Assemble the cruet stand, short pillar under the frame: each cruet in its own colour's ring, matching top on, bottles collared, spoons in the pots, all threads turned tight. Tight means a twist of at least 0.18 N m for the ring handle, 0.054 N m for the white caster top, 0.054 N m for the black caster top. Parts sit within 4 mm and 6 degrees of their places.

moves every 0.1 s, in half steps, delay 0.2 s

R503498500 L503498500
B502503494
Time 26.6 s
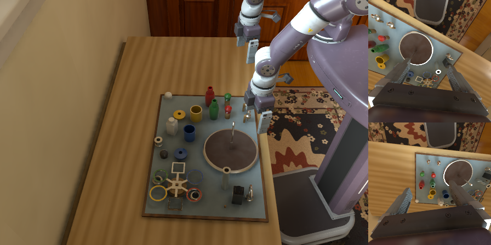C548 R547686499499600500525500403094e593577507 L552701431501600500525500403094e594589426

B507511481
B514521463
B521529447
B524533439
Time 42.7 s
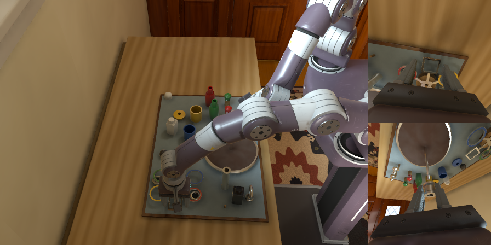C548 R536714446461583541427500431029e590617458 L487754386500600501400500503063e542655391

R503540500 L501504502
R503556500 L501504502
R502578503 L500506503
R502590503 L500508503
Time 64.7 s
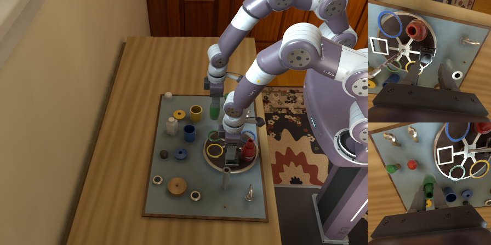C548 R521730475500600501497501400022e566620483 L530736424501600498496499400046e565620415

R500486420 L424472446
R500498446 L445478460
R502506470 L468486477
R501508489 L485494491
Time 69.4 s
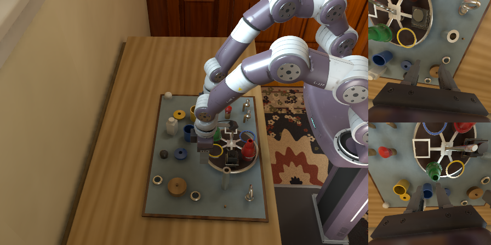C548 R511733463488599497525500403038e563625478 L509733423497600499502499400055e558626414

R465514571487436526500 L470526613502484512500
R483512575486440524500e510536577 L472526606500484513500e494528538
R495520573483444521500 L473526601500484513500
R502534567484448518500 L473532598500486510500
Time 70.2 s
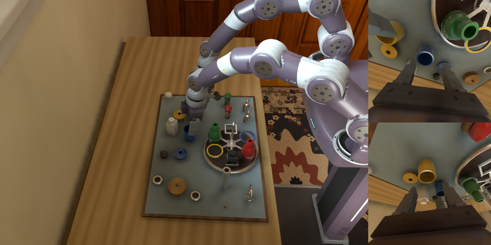C548 R502744489477590462585500447065e561641504 L497746463484599495523499403065e554647438

hold
R503496498 L503498498
hold
R502498499 L502500499
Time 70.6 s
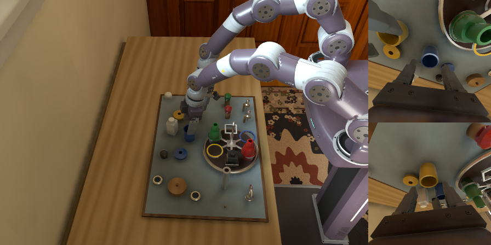C548 R502745489476590462585500448065e561642504 L497747464483599496523500403065e554648438

hold
hold
hold
hold
hold
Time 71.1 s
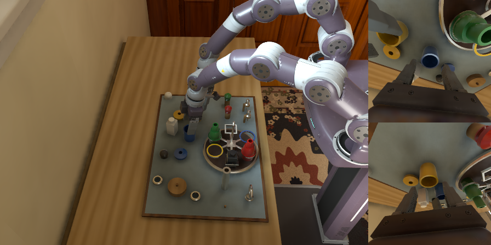C548 R502745489477590462585500448065e561642504 L497747464483599496523500403065e554648438

R502498496
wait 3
L502504499
L502514499
L502526499
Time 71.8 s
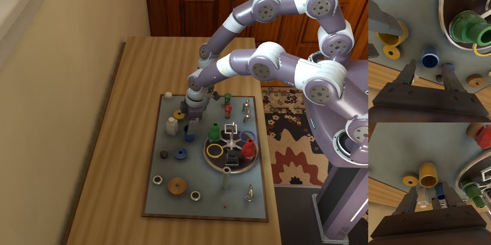C548 R502745489477590462585500448065e561642504 L497747464483599496523500403065e554648438

L502532499
L502528499
L502518499
L502510499
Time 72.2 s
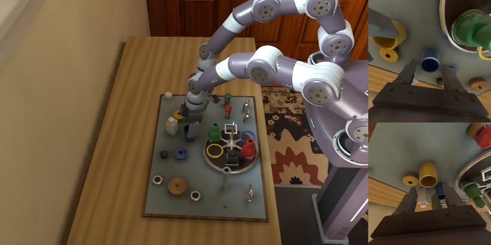C548 R502745489477590462585500448065e561642504 L496753464483599496523500403065e553653439

hold
hold
L502496496500500500470
hold
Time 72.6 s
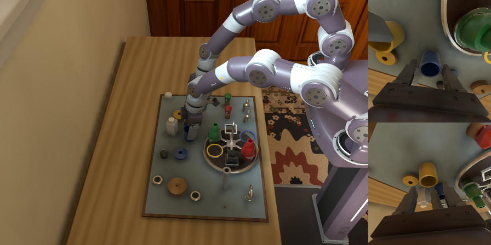C548 R502745489477590462585500448065e561642504 L496755464483599496523500403065e553655439

L502498499
hold
hold
hold
L502488499
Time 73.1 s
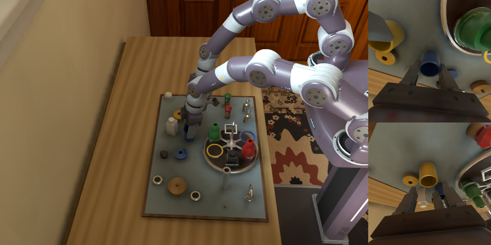C548 R502745489477590462585500448065e561642504 L496755464483599496523500403049e553655439

L502474499
L504446499
L510418500
L525394503
L546386507
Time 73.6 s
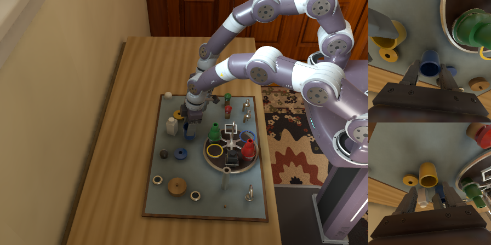C548 R501745489477590462585500448065e561642504 L497748464483598496523500403049e555646438

L576406511
L601434514
L619456508
L626470497
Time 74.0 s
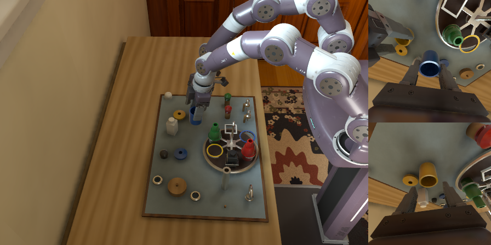C548 R502745489477590462585500448065e561642504 L508727466483598496523500403049e566626438

L628478477502500499500
L625482461
L614500450
L594524451
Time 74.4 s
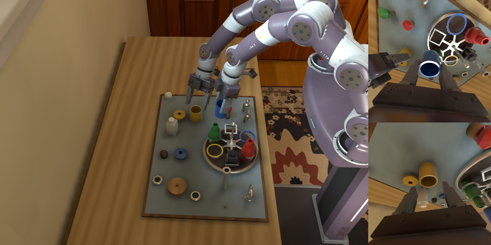C548 R502745489477590462585500448065e561642504 L534722465482598497523501403049e581612435

L567556465
L543574476
L523566487
L511544494
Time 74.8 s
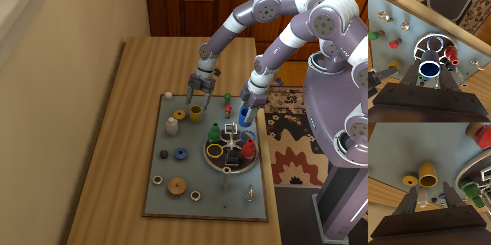C548 R502745489477590462585500448065e561642504 L551729456483598497523501403049e585614435

L506522498
R503496498 L502508499
L502502499
hold
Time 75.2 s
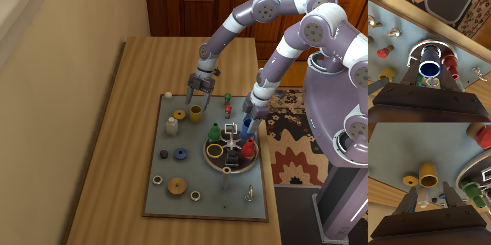C548 R502745489477590462585500448065e561642504 L552738456483598497523501403049e583618437

hold
hold
hold
R502500499 L502508496
R502504499 L502518496
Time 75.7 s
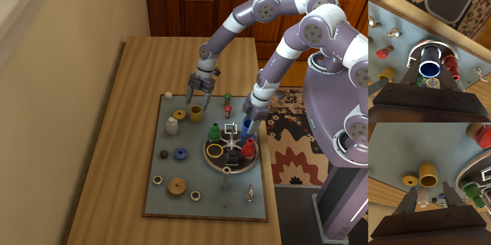C548 R502745489477590462585500448065e561642504 L552738456483598497523501403049e583619437

R500508497 L500522497
R500514497 L502522499
R502520499 L503526498
R502522499 L502532499
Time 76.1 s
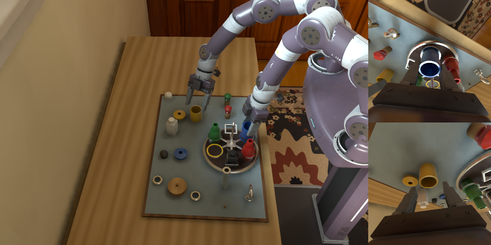C548 R501747489477590462585500448065e560644504 L552742455483598497523501403049e582622438

R502520499 L502534499
R502516499 L502530499
R503512498 L503518498
R503506498
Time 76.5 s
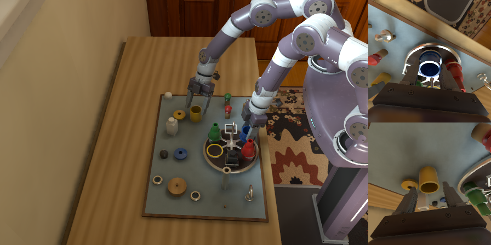C548 R501751489477590462585500448065e559647504 L552749455483598496523501403049e580629439

hold
R502498499
R502498499500500500470 L502500499502500499511
hold
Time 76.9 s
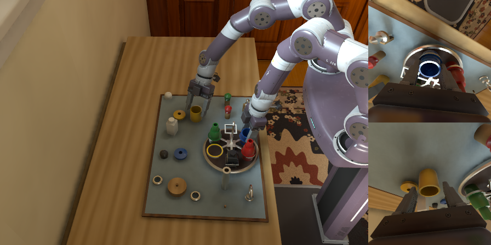C548 R501753489477590462585500448065e559648504 L552751455483598497523501403049e580630439

L502498499500500500500
hold
hold
hold
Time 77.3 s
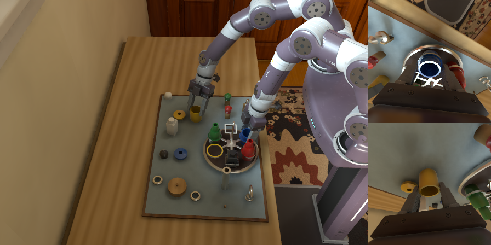C548 R501753489477590462585500448048e559648504 L552751455483599497523501403060e580630439

R502496499 L502494499
R502492499 L502486499
R502486499 L502474499
R502482496 L502460496e511470488
R501480489500496500500 L501436489
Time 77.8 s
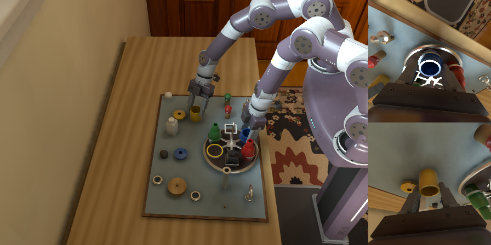C548 R501752489477590462585500448048e559647504 L552749455483599497523501403060e581627439

R497480480500492500500 L498418476
R491480466500488500500 L492420448500500497500
R485480453500484500500 L482436420501500494493
R483480437500480500500 L477464398499500493500
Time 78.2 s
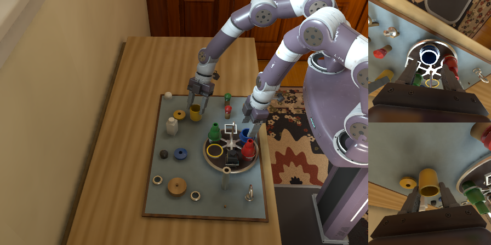C548 R501749486478590461587500451048e559645502 L552735452483599497523501403060e584614431

R478480428498476501500 L473488386499500493500
R482478423498472501500 L465502385499498493500
R488476420498470501500 L454508388499498493500
R500474420498470501500 L439508398499500493500
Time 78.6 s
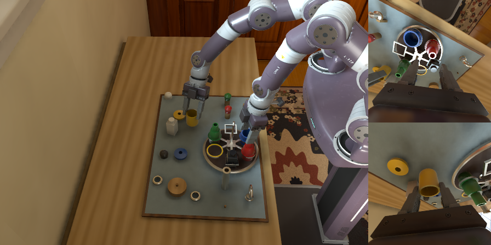C548 R497745473485590458594500465048e556646495 L547729431488599499523502403053e578608418

R514474422500468500500 L426510408499500493500
R531474427500468500500 L412510425498500494500
R546472433498468501500 L402512435498500494500
R558474444498470501500 L399520447499500496500
